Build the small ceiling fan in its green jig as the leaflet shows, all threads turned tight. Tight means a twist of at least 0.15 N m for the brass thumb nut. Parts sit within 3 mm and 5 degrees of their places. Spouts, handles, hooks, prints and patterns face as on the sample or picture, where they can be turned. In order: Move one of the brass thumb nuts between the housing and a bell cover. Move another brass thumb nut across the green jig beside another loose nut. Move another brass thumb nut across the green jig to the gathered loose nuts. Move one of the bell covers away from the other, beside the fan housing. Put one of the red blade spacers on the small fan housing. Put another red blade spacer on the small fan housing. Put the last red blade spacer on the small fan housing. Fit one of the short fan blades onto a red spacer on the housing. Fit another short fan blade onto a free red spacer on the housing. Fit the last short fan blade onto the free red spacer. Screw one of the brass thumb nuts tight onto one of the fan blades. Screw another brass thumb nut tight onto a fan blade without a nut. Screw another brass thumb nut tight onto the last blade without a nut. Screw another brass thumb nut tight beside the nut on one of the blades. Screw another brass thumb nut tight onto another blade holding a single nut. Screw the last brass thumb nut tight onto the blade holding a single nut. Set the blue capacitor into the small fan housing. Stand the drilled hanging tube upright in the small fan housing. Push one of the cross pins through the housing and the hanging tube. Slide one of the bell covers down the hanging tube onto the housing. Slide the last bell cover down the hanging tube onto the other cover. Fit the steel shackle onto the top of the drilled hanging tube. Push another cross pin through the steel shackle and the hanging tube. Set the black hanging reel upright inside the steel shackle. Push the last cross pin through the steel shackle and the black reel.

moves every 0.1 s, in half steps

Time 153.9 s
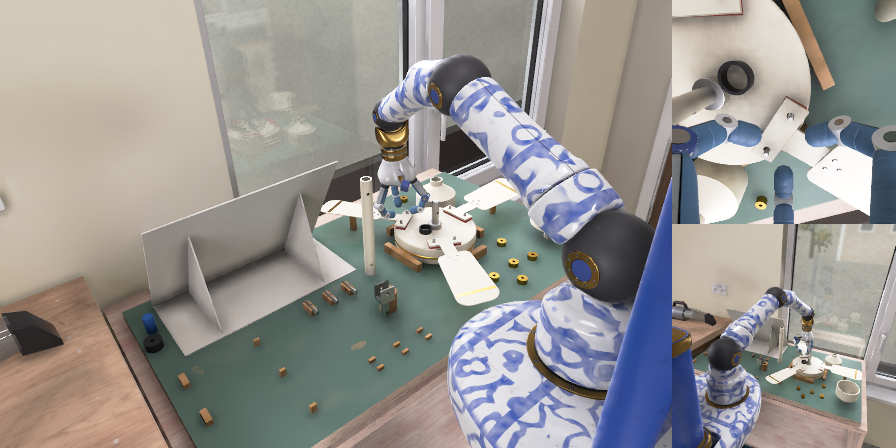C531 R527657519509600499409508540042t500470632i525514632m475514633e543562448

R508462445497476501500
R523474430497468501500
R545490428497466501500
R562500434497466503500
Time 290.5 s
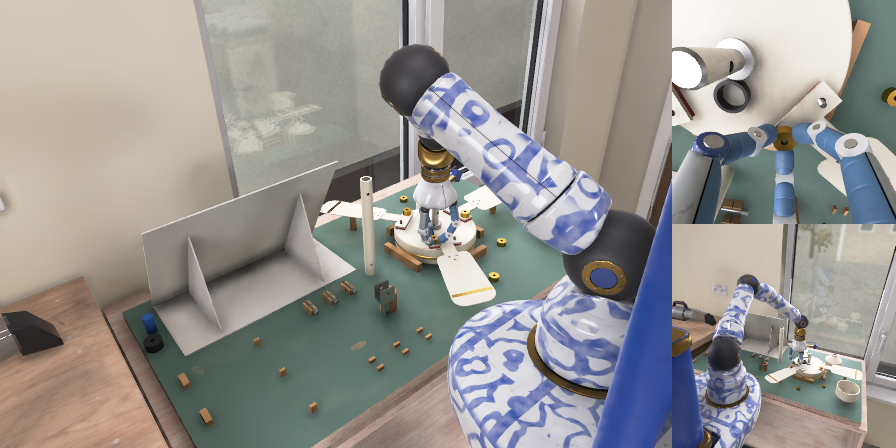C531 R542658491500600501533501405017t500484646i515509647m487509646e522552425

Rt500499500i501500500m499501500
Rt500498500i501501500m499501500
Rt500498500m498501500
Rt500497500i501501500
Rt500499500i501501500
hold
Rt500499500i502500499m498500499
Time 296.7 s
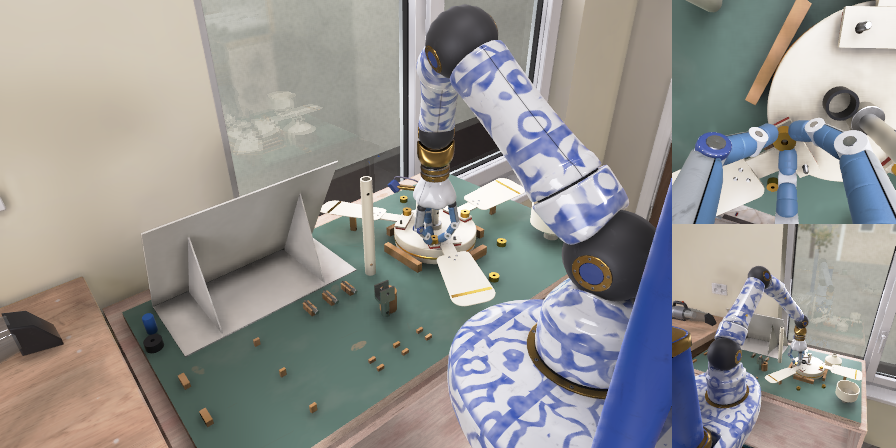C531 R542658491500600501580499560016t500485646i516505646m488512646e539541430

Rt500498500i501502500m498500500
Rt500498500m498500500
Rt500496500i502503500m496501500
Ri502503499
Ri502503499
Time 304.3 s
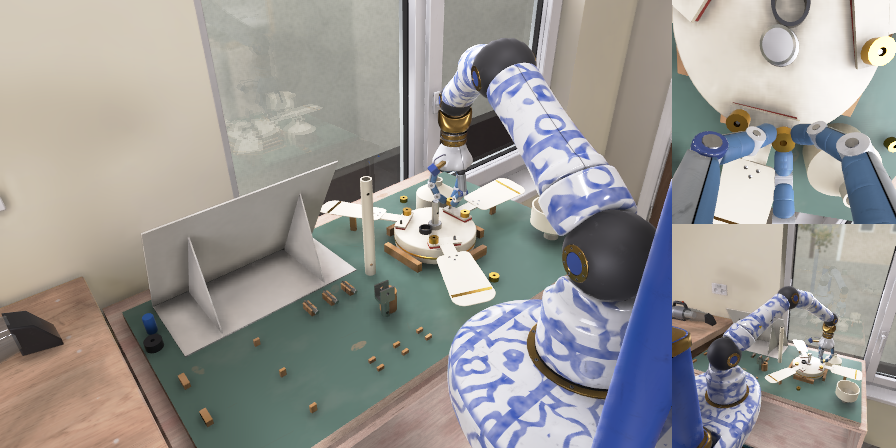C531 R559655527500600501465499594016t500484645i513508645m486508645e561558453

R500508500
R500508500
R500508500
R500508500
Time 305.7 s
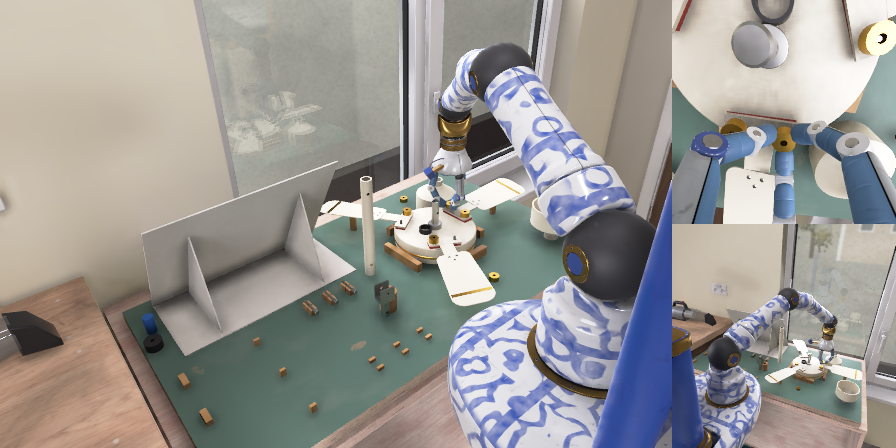C531 R559657527500600501484499599016t500484645i514508645m486508645e560560453

R500500500500598500500m518490489
R500500500500600500500
R502500501500600500500
R502500501500602500500i482492490
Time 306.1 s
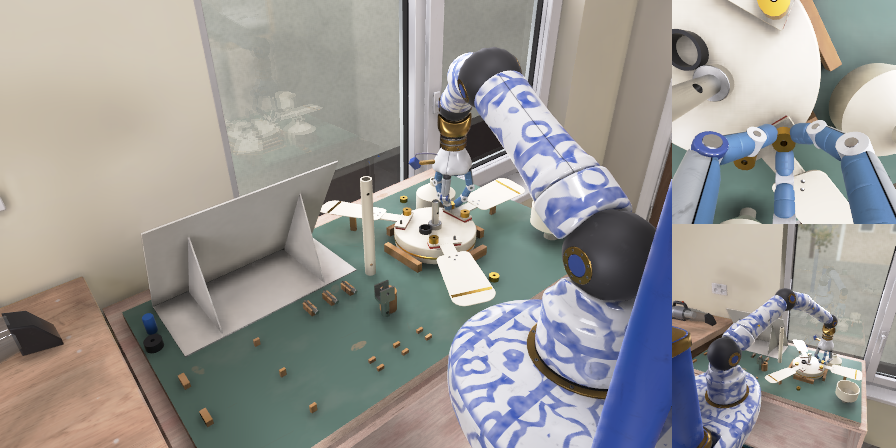C531 R559658527500600501546499589015t500484645i514507645m487508645e556561453

R502498501500602500500
R500500500500600500500
R500500500500600500500
R502500501500600500500
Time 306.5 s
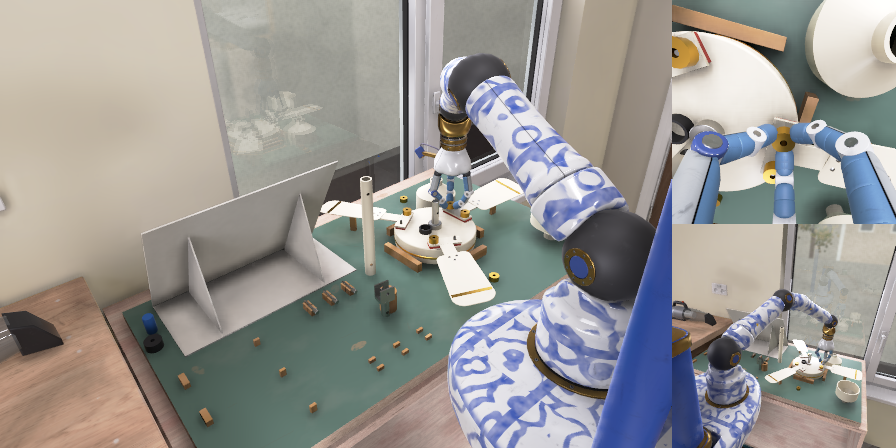C531 R559658527500600501597500525015t500484645i514507645m487508645e552563452

R502500501500602500500
R502498501500602500500i482494490
R502500501500600500500
R500500500500600500500
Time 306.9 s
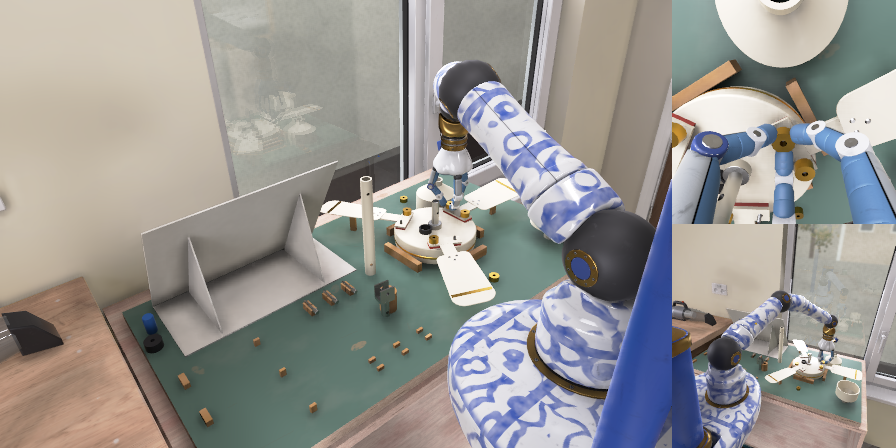C531 R559658527499600501588501453015t500484645i513507645m486508645e548565452

R500498500500600500500
R502500501498600499500t500509495i486495493m514492492
R503500499498602499500t500503499i495498498m505497498e481518499
R501500498500594500500t500499500i501500500m500501500
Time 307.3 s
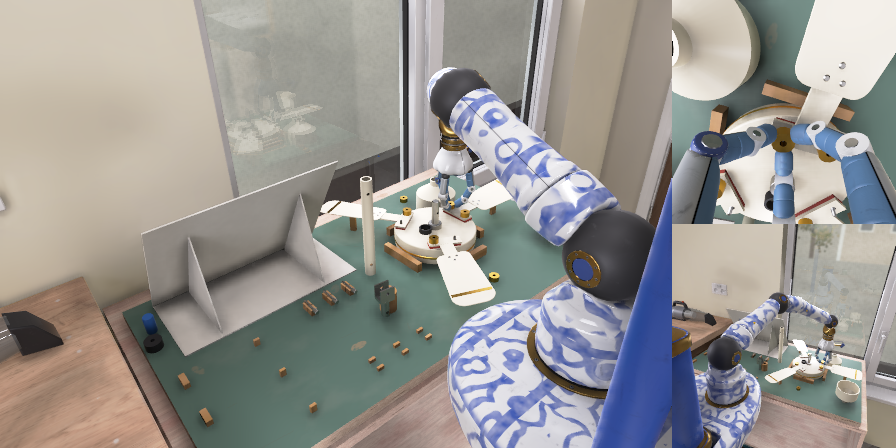C531 R559658527500600501533501406017t500484645i514508645m485508646e544568452

R500500500500558500500t500499500i501501500m499501500
R500500500500522500500t500498500i501501500
hold
hold
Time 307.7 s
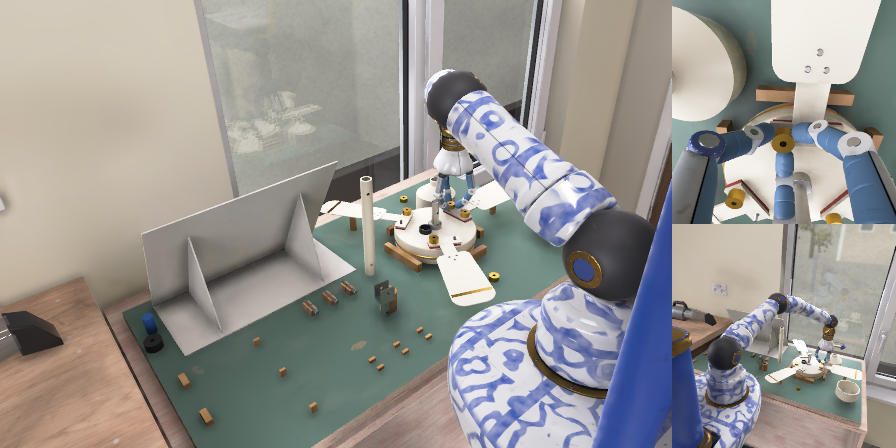C531 R559658527499600501516501401020t500482645i515508645m484510646e543569451

R500500500500454500500t500501500
R500500500500408500500t500501500
R500498500500390500500
R500498500500388500500
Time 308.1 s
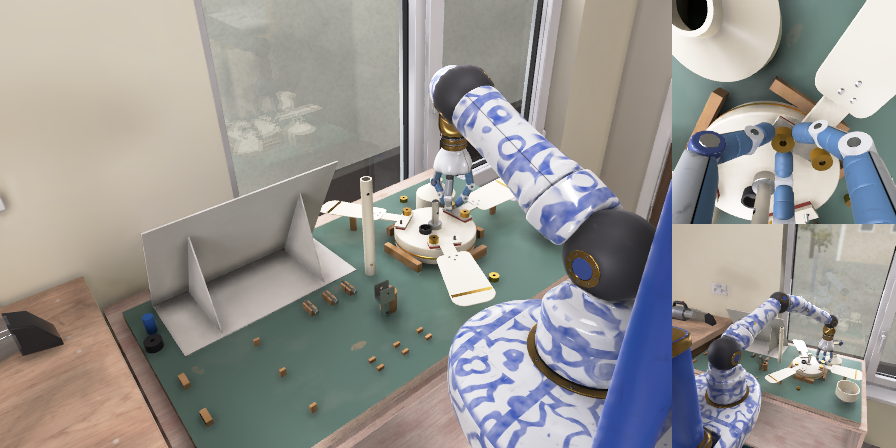C531 R559658527500600500571501430020t500482646i515509645m484509646e546567452

R500498500500388500500
R501500498502388501500
R501500498502388501500e514488501
R501498498500386500500
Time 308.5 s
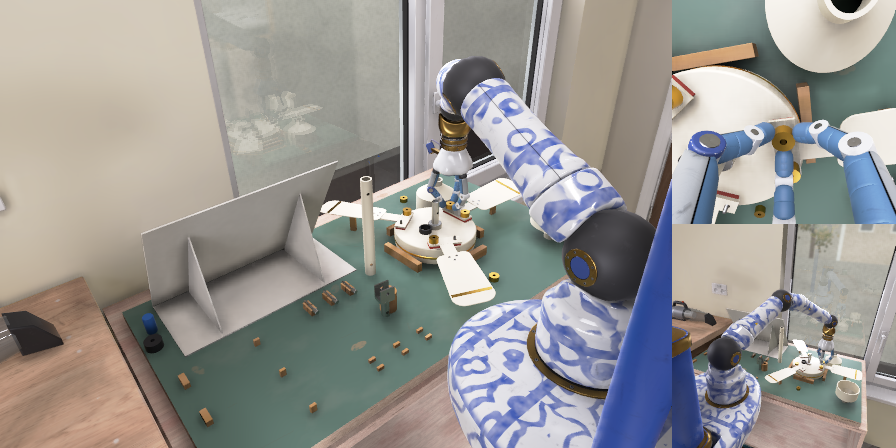C531 R559658527500600501600500494020t500482646i515509646m484509646e549564452

R500500500500386500500
R500500500500388500500t500501499
R500498500500388500500i500499499
R500498500500388500500
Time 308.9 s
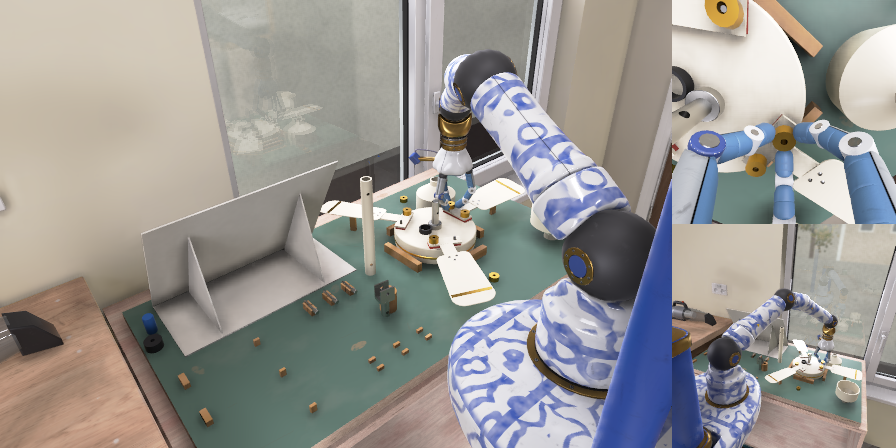C531 R559657527500600501564499577020t500482645i516509645m484509646e554562453

R500500500499386502500
R501500498499388502500
R502498501500390500500
R500500500502390501500
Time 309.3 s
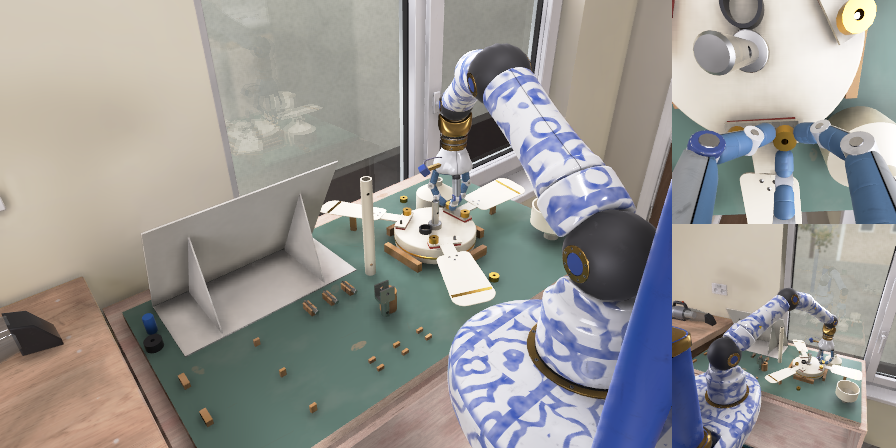C531 R559657527500600501497499600020t500482645i516510645m484509646e559560453

R500500500500388500500
R501500498500386500500
R500498500500388500500i499499500
R500498500500388500500
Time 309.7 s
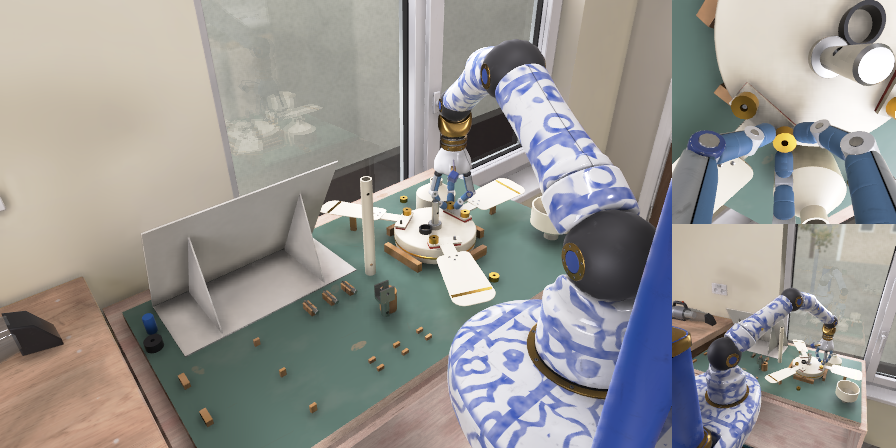C531 R559657527500600501417500556020t500482645i516509645m484509646e565559454

R500500500500388500500
R500500500499388502500
R500500500499390502500e518502503
R500500500500390500500
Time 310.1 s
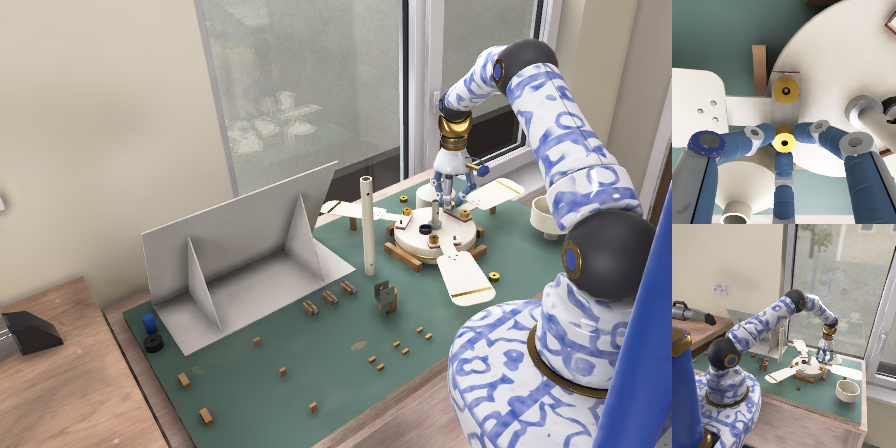C531 R559658527500600500401500488020t500483645i516509645m484509646e570559455

R500500500502388501500
R500500500502388501500
R501500498500386500500
R501500498500388500500t500499502i503502501m498501501
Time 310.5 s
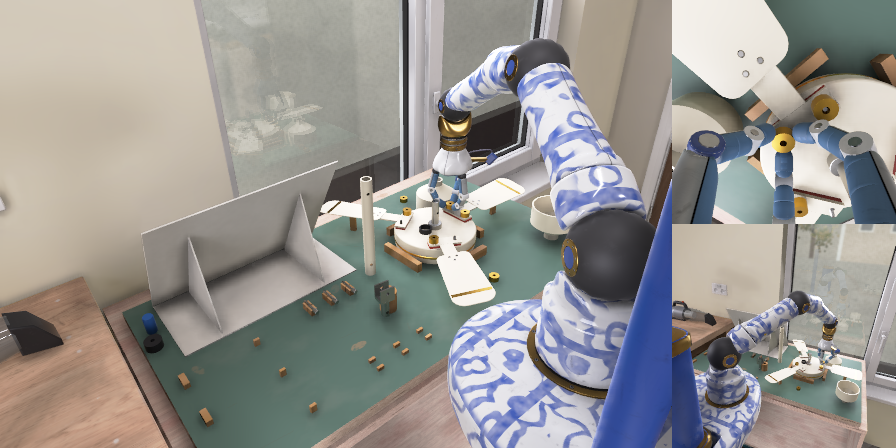C531 R559658527500600500451500413020t500482645i515509645m484509646e575560455

R500500500500390500500t500499501i499500500m501499500
R500500500502394501500t500505498i492495496m509495496
R500498500501434503500t500513494i483490491m518490490
R500498500500476500500t500514493i482490490m519489489
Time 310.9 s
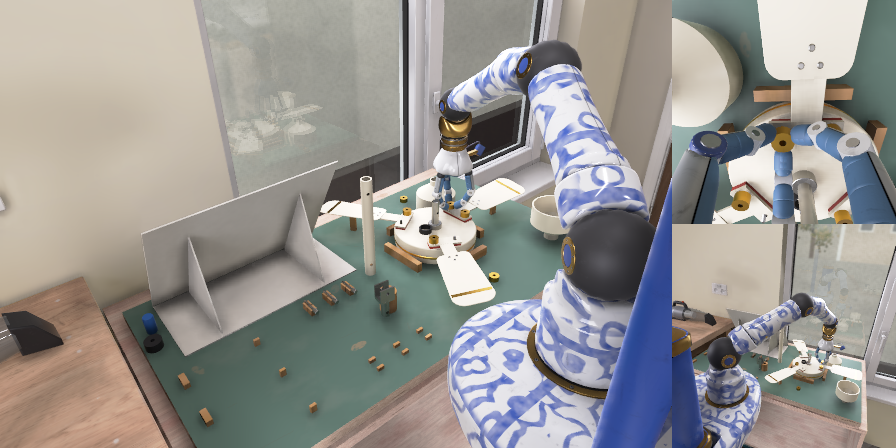C531 R559658527500600501507501400016t500483645i513508644m485508645e580561456

R500498500500496500500i484490491
hold
hold
Rm518491490
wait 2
R500496500
Ri486489491
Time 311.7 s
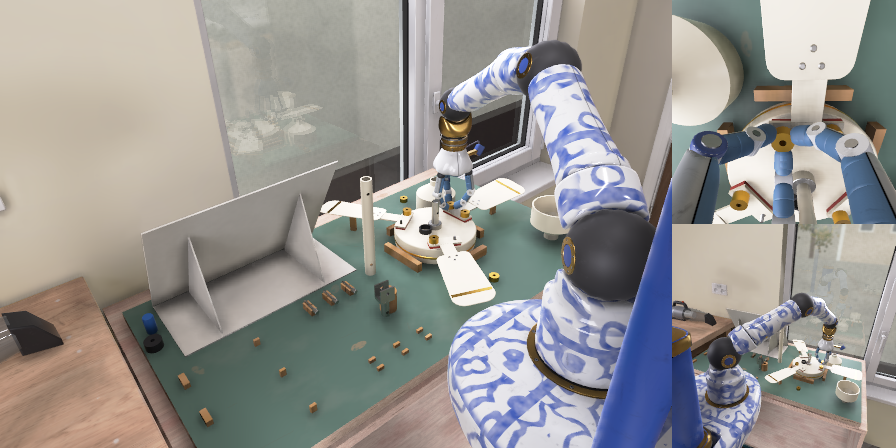C531 R559658527500600501509501400015t500484645i512508645m486507645e580561456

hold
hold
R500496500500546500500
R500496500500592500500
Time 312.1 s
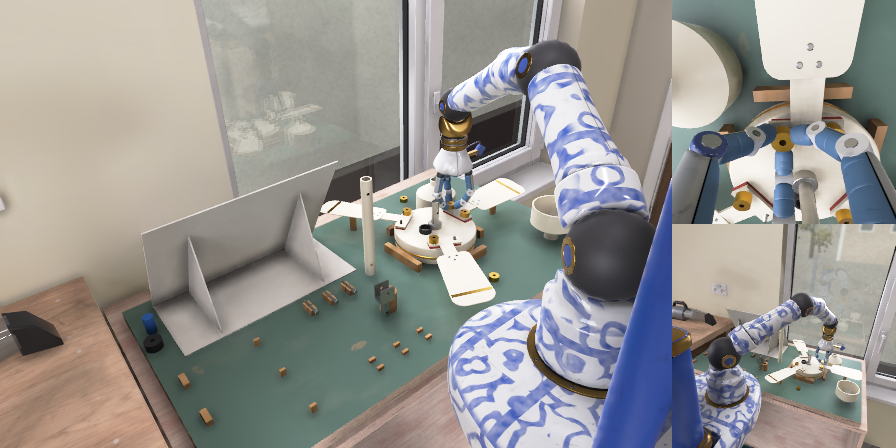C531 R559658527499600501497501400015t500484645i513507645m487508645e579560456

R502496501500612500500
R502496501498612499500i484490490m516489490
R502498501498612499500
R502498501499610497500
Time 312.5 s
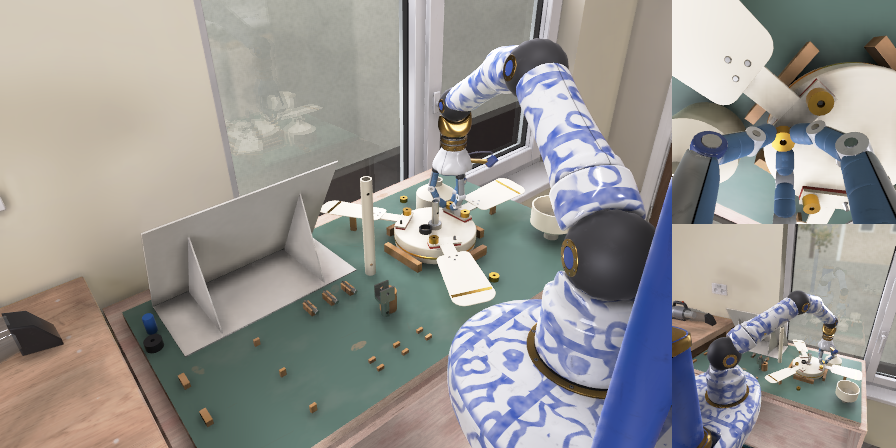C531 R559658527499600500431500427015t500484645i513507645m487509645e574560455

R502496501501612498500
R502496501500612500500m515488490
R504496500500614500500
R503498499498614499500
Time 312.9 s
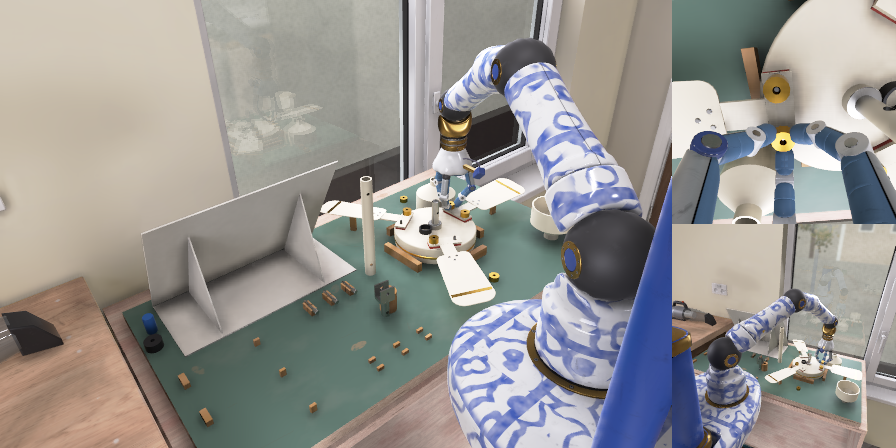C531 R559658527499600501401499511015t500484645i513507645m487508645e569559454

R504496500498612499500
R504496500498612499500
R503498499500612500500
R503498497501612498500
